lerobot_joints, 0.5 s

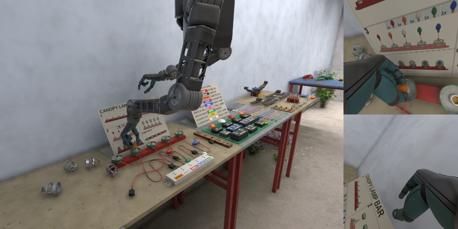R joints -59 23 7 134 -4 -2 22, 318 -273 327, 57 10 -81, 80 15 58, 16, tips 15 25 125, 15 69 126, 7 44 74, -10 40 66. L joints 10 10 -55 80 2 -66 44, 353 -2 86, -34 7 -94, -92 19 35, 18, tips 16 -30 124, 24 -62 125, 5 -64 125, -10 -42 57. Torso joints 670. Base. Camera 189 993 588, -4 -95 -32, -100 5 -2
{"right_j1.pos": -59.5, "right_j2.pos": 22.6, "right_j3.pos": 7.3, "right_j4.pos": 134.5, "right_j5.pos": -3.6, "right_j6.pos": -2.4, "right_j7.pos": 21.7, "right_grip.pos": 17, "right_thumb_x.pos": 14.9, "right_thumb_y.pos": 24.9, "right_thumb_z.pos": 124.6, "right_index_x.pos": 15.0, "right_index_y.pos": 68.7, "right_index_z.pos": 125.6, "right_middle_x.pos": 6.7, "right_middle_y.pos": 43.6, "right_middle_z.pos": 73.9, "right_ring_x.pos": -10.0, "right_ring_y.pos": 40.3, "right_ring_z.pos": 66.2, "left_j1.pos": 9.6, "left_j2.pos": 9.7, "left_j3.pos": -55.1, "left_j4.pos": 80.1, "left_j5.pos": 1.9, "left_j6.pos": -65.8, "left_j7.pos": 43.7, "left_grip.pos": 19, "left_thumb_x.pos": 16.2, "left_thumb_y.pos": -30.3, "left_thumb_z.pos": 124.2, "left_index_x.pos": 24.2, "left_index_y.pos": -61.9, "left_index_z.pos": 125.0, "left_middle_x.pos": 5.4, "left_middle_y.pos": -64.4, "left_middle_z.pos": 125.2, "left_ring_x.pos": -9.9, "left_ring_y.pos": -41.7, "left_ring_z.pos": 56.6, "t1.pos": 670.4, "forward.pos": 0.0, "left.pos": 0.0, "turn_left.pos": 0.0}

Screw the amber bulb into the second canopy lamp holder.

{"right_j1.pos": -59.5, "right_j2.pos": 22.6, "right_j3.pos": 7.3, "right_j4.pos": 134.5, "right_j5.pos": -3.6, "right_j6.pos": -2.4, "right_j7.pos": 21.7, "right_grip.pos": 17, "right_thumb_x.pos": 14.9, "right_thumb_y.pos": 24.5, "right_thumb_z.pos": 124.3, "right_index_x.pos": 15.0, "right_index_y.pos": 68.4, "right_index_z.pos": 125.1, "right_middle_x.pos": 6.6, "right_middle_y.pos": 43.6, "right_middle_z.pos": 73.7, "right_ring_x.pos": -10.0, "right_ring_y.pos": 40.3, "right_ring_z.pos": 66.3, "left_j1.pos": 23.2, "left_j2.pos": 15.0, "left_j3.pos": -69.5, "left_j4.pos": 76.3, "left_j5.pos": 33.8, "left_j6.pos": -57.1, "left_j7.pos": -16.2, "left_grip.pos": 2, "left_thumb_x.pos": 16.1, "left_thumb_y.pos": -53.8, "left_thumb_z.pos": 115.7, "left_index_x.pos": 22.2, "left_index_y.pos": -50.9, "left_index_z.pos": 121.4, "left_middle_x.pos": 5.4, "left_middle_y.pos": -51.8, "left_middle_z.pos": 120.2, "left_ring_x.pos": -9.9, "left_ring_y.pos": -42.7, "left_ring_z.pos": 55.6, "t1.pos": 670.4, "forward.pos": 0.0, "left.pos": 0.0, "turn_left.pos": 0.0}
